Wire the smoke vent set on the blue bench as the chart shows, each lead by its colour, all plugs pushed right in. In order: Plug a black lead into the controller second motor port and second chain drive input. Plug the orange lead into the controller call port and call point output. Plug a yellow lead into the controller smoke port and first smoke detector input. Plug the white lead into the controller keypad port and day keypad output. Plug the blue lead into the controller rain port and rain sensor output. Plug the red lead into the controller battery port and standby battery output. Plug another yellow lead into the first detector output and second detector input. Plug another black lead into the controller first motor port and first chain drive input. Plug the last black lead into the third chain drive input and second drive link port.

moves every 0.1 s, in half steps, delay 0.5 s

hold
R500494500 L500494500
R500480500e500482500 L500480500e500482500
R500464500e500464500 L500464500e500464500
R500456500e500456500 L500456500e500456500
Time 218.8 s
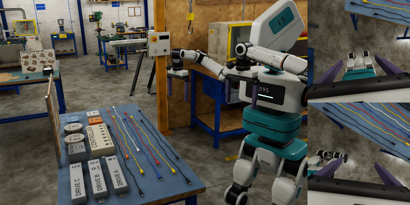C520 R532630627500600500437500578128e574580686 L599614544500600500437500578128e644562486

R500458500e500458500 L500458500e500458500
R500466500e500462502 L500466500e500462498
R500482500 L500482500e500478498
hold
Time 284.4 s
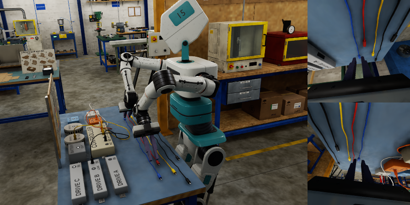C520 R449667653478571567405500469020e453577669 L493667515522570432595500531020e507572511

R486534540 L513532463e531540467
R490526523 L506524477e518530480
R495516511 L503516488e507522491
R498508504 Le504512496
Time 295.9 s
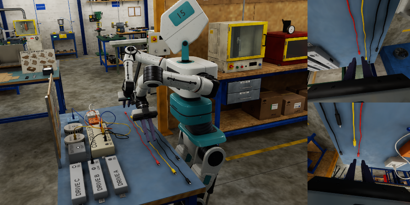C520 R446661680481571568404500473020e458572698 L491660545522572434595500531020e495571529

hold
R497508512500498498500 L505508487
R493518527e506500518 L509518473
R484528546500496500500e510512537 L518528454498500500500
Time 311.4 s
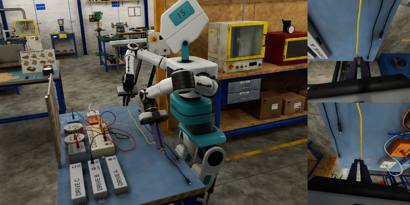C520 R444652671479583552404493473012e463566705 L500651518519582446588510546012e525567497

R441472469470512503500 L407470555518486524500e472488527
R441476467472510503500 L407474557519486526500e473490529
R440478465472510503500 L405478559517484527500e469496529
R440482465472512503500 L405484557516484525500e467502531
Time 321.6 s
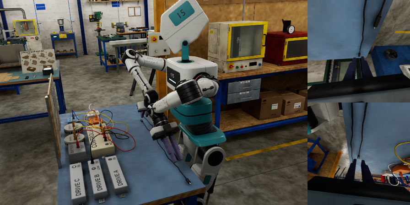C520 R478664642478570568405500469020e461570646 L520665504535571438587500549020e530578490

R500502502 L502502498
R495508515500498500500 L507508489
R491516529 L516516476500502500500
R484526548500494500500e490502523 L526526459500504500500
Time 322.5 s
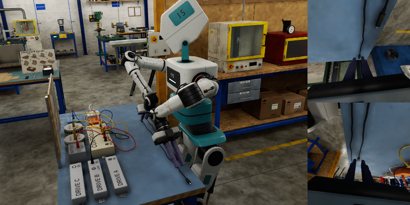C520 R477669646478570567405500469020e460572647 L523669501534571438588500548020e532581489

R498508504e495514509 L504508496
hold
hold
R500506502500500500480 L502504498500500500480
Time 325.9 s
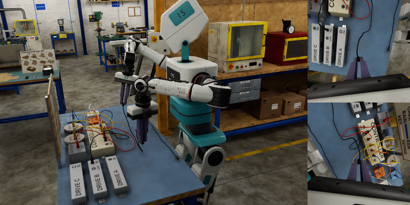C520 R449629603478597493405480523012e464553683 L478638511491599508582503556012e555580483

R473554426458520506500 L436542528533496525500e488530499
R478564440466514505500e479556472 L448554523526496520500
R483570451476510504500e479562472 L458562518517496512500
R489570467486504503500e483560473 L471564513511498507500
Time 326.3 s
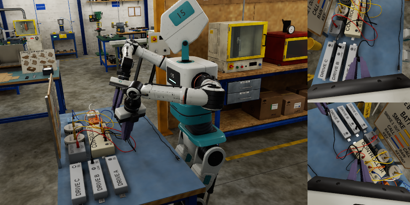C520 R440631582470589466411486543012e460558679 L458638519473590533580502560012e551583483

R494566480e490548477 L485562507
R499554490498500500500 L494550505
R502542496 L498540502
R502528500 L498528502
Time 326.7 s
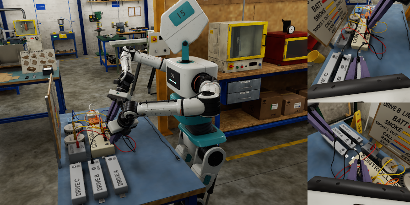C520 R433642566459575447419497559012e456569673 L444646526458574552578501562012e547589483

R498518502 L500516500
R498510502
L500502500
L500502500
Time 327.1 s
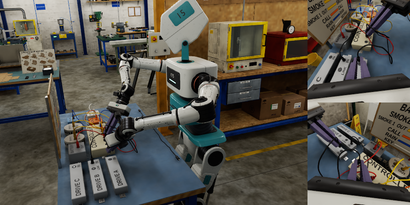C520 R431655561457571444420500560012e453580669 L439659527455570555578500563012e543595484

hold
hold
hold
hold
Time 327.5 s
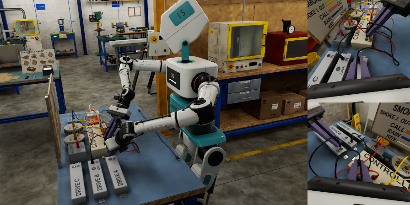C520 R431659561457571444420500560012e452583668 L439663528455570555578500563012e542596484

R500506498 L500506500
R498512498 L500512498
R498514498 L500514500
R500514500 L500512500
R500514500 L500512500
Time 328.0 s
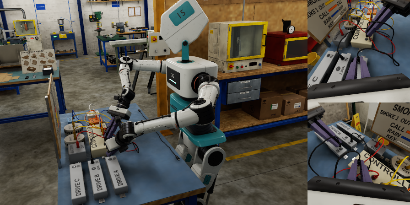C520 R431660561457571444420500561012e452583668 L439663528455570555578500563012e542596484

R500514500 L500514500
R502516502 L502516498
R502518502 L502518498
hold
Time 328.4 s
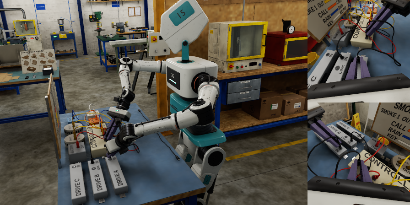C520 R430662561457571444420500561012e452584668 L439666528455570555578500563012e541597484

hold
hold
hold
R502522502 L502522498
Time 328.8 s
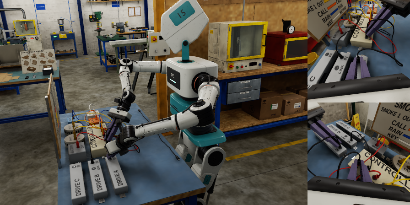C520 R430663561456570443420500561012e452586668 L439667528455570556578500563012e541598484

R502528502 L502528498
R502534504e499508494 L504534496
R504538504 L504538496
R502532504 L504532498
R502530502 L502530498
R502518500 L502518500
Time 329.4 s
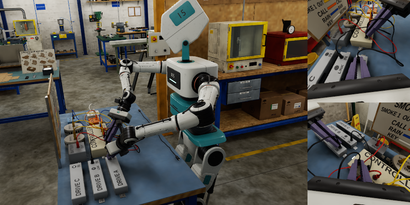C520 R431664561456569443420499561012e452587668 L439667528454569556578501563012e541599484

R502506500 L502508500
R502504500 L502504500
hold
hold
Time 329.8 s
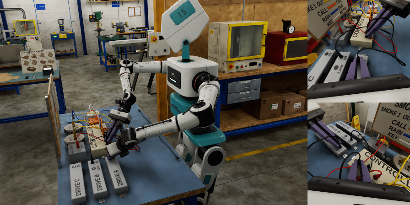C520 R430665561455568442420499561012e452589668 L439668528453568556578501563012e541600485

R500500500500500500500
hold
hold
hold
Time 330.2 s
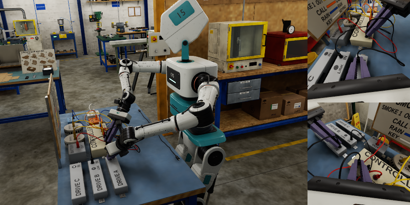C520 R430665561457570443420500561012e452587667 L439668528455570555578500563012e541599485

R500500500500500500510 L502504500498500498510
R500500500500500500508 L502504500498500498508
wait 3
L498500500500500500500
R500498502 L500496498
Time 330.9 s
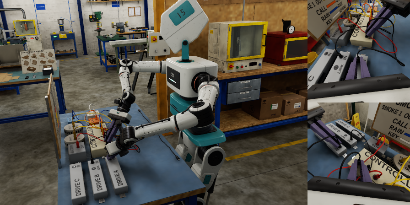C520 R430665561457570443421500561012e452587667 L439668528455570555577500563012e541599485

R505492510 L505490493
R512480517502500498500 L513476487
R519458528 L522456482
R526440540506496497500 L530440479496500496500
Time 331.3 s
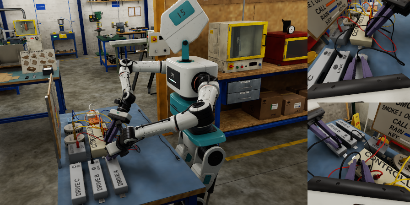C520 R431664561457570443421500561019e452587667 L439669528455571555578500563020e541599485

R527430550516494496500e517414533 L535428483487502491500
R525426556526490494500e527402528 L539424490479506488500
R526426562533488491500 L542426498472508483500
R529428568537486490500 L544428502468508481500
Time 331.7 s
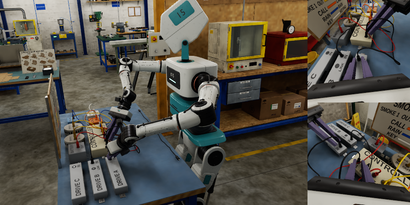C520 R432661564457571444421500561019e452585669 L441665525455571555577500563020e543598484

R531432573539484490500 L547432508466506481500e491450507
R530438580539484488500 L550440515466506479500e485448509
R530446586539484488500 L552446523468508479500e475448514
R531454593539484488500 L557454527468508479500
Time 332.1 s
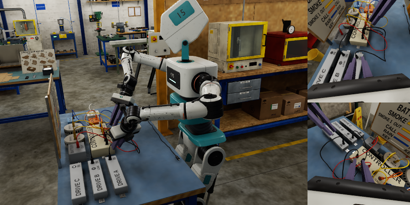C520 R438645575462579452417495556020e455569677 L449649522461579547579503561020e550591482

R532464599539486488500 L561462530468508479500
R530472604537486490500 L561472532468508479500
R530484606537486490500e517482527 L562484536468506481500
R530494608537486490500e516486525 L562492538470506481500
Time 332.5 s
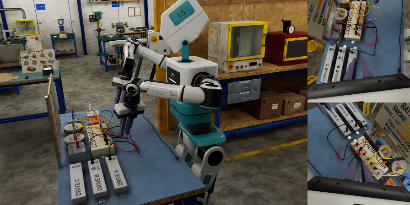C520 R444631592473592472411487544020e462555683 L460634524475593526582506556020e549580484

R528502608535488491500e513494527 L564502538472506481500
R528512608535488491500e509502529 L562512538472506483500
R526520606535488491500e507506527 L560518538472506483500
R526530604533488491500e504510526 L560526538474506482500
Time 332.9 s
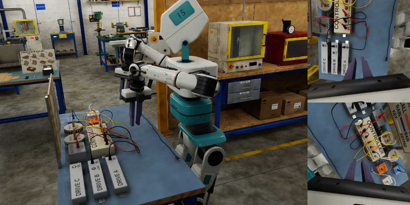C520 R451623614482598496406484529020e466551690 L473627531489599503586508550020e543571487

R526536600531488493500 L558532537474506482500
R523542598531488493500 L555538533476506482500
R521548594531488491500 L553544531476504484500
R519552589531490491500 L551550527476504484500e426494569
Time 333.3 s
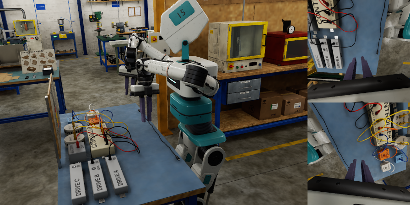C520 R458624637488597520402485515020e469550697 L487628539501598480589508545020e535563493

R518558583529490493500 L547554526476506484500
R518564579529488493500 L542560524477506486500
R515570573529488493500e474532484 L540566518477504486500
R510572565526490494500e474536476 L535568513479504486500
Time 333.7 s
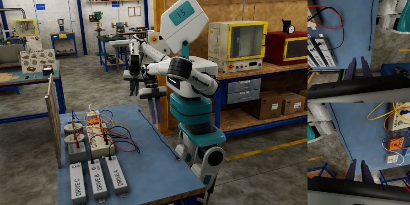C520 R464633659490591541401488503020e470553704 L500635546512591461592505540020e522557504

R509570553520492494500 L527566507485504489500
R506566540512494497500 L518560504491502493500
R503556528506498499500 L514552499496500496500
R502542518504500500500 L510540497
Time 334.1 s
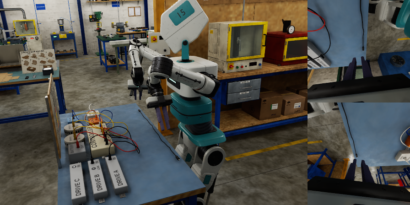C520 R468646677491580560400495492020e466560705 L510648552519580443594503535020e505559521

R501528508 L504526498500500500500
R500516504 L502516498
hold
R500502500
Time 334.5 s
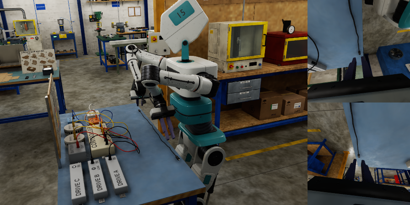C520 R469662688491571569401500487020e460569701 L516662553524571434594499533020e493570535

hold
hold
R497508512 L505508487500502500500
R495516529e510520537 L509516471
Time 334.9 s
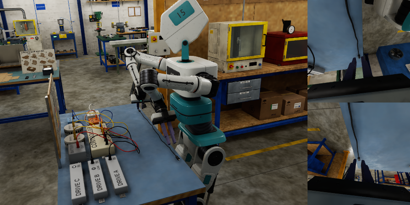C520 R470667690491570570401500487020e458574700 L517667552524570433594499533020e491576537

R493526549498498500500e521536570 L518526454500504500500
R490532563e534550587 L523532444500504502500
R491536557e533548573 L519534448
R494534541e527544552 L514534462500502500500
R494524525e517528529 L508526477
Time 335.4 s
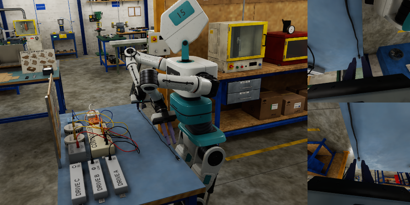C520 R469668691491571570401500487020e459574701 L517668551523571433595500533020e491576537

R497516512e507520513 L503518490e503520486
R500508504 L500508496
R500504502
hold
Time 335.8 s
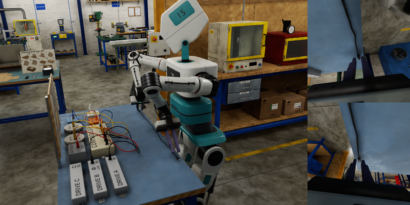C520 R468675703491571570401500486020e465584717 L521675540521571433595500531020e493579530

R500504502500500500480 L500504498500500500480
hold
hold
hold
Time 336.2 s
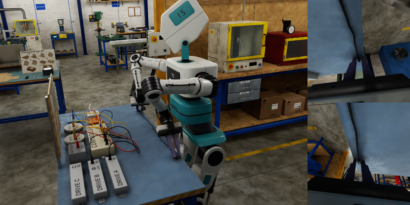C520 R467678706490571570401500486020e467588721 L522678537521571432595500530020e493582527

hold
hold
L500504498
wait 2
R498498498 L498492498
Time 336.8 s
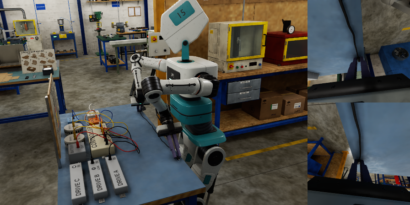C520 R467678706490571570401500486012e467588721 L522678537521571432595500530012e493582527

R495488494 L494478499
R491470485498502500500 L488454499502500500500
R485456471496504502500 L480434498504498502500
R480446458490506505500 L470422497509496505500
R473442444483510508500 L460418498515496509500
R468446435477514510500 L451424497519496512500
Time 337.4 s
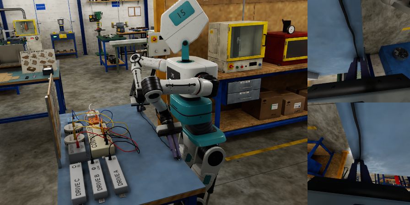C520 R467678706490571570401500486012e467588721 L522678537521571432595500530012e494582527

R465452431475516512500 L447434497523496514500
R461456425473516513500 L443442497523494514500
R458458420473518513500e494470480 L440448498523494514500e568480455
R456460416473516513500e489470473 L436454498523494514500e557488464
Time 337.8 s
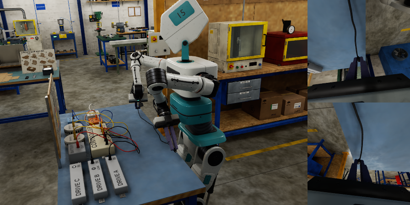C520 R463669700490574567401497489012e468584721 L517665537520574436595501531012e501569520

R454462414475516512500 L434458498523496514500
R453466412475516512500 L432462498523496514500
R453470412475514512500 L432468500521496512500
R451472410475514512500 L434472500521496512500
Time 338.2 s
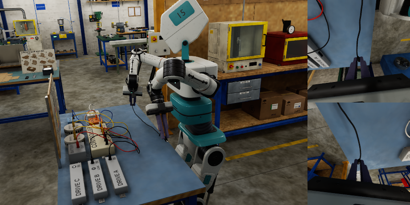C520 R456658685490584553401488502012e469578720 L506649536515586451594504535012e519559506

R451474410475514512500 L434474500521494514500
R453476408477514512500e486486457 L432478498519494514500e507506493
R451478408477514512500e485486453 L432482498519496512500e502506498
R449480408477512512500e486492455 L430484501521496512500e498510496
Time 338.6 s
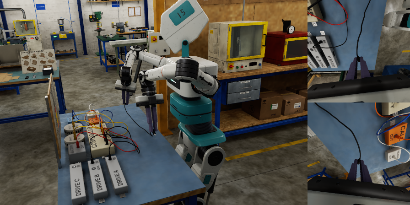C520 R445649666488592537404480518012e465572713 L491639536507595468592506540012e529558498

R451484408477512512500e486498455 L430488501521496512500
R451484406475514512500e485500453 L430490501519496514500
R451486408477514512500e487502453 L432494500519496514500
R454490418479512512500e490504457 L438496500519496512500
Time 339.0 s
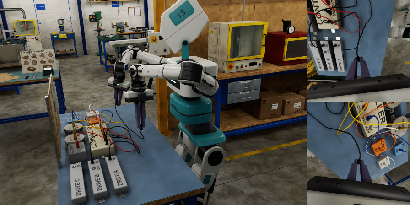C520 R435643646483596522408476532012e461569704 L476634536500599484589507545012e532560496

R461494429481510510500e493506465 L448498499517496510500
R473496452487506507500 L464498501511496507500
R485498473492504505500 L478500502506498503500
R493498487 L490500501
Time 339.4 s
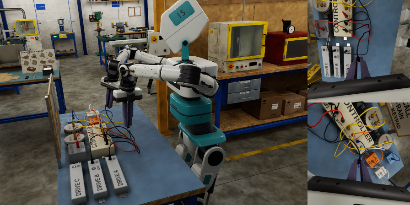C520 R424639625476597508415475546012e458568693 L461631537492600500587507548012e530563496

L496500500500500502500
hold
hold
hold
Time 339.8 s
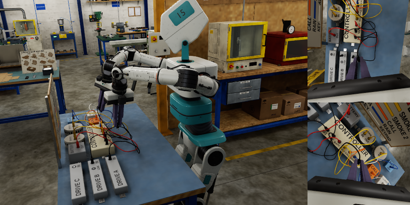C520 R415638610470595498420476555012e456569684 L450630536485598512585507552012e527566496

hold
B500500505
B500500519
L502500498 B500500536
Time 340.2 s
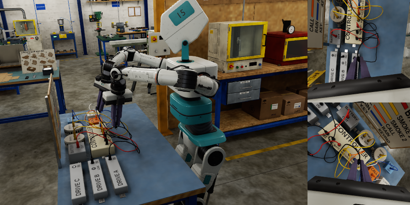C520 R414637608469595496421476556012e456569683 L448630537483598513585508552012e527567496

R502500496 B500500549
B500500553
L502500500 B500500548
B500500534
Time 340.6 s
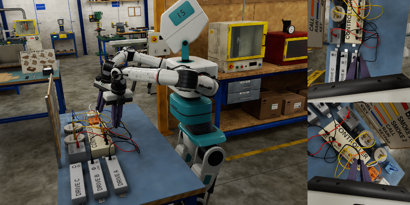C520 R414637607469595496420476555012e455569683 L449630536483598512584508553012e528567496

B500500516
R498500504 L496500502
hold
hold
